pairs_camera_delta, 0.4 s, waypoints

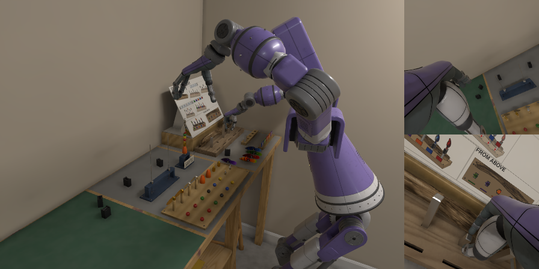R 166 -41 1811, -5 93 37, -86 -23 46, 11, tips 15 28 125, 15 66 126, 6 43 73, -10 40 66. L -21 -120 938, -3 92 38, 94 15 -30, 96, tips 15 12 123, 21 -106 124, 4 -106 125, -13 -107 122. Base. Camera 711, 3 -92 -38

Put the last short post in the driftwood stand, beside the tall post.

R: position x=+28 y=-21 z=-40 rotation rx=+0.0 ry=-0.9 rz=-1.0 grip=+1 thumb thumb_x=+0 thumb_y=+0 thumb_z=+0 index index_x=+0 index_y=+0 index_z=+0 middle middle_x=+0 middle_y=+1 middle_z=+1 ring ring_x=+0 ring_y=+0 ring_z=+0 | L: position x=+0 y=+0 z=+0 | base forward=+0 left=+0 turn_left=+0.0
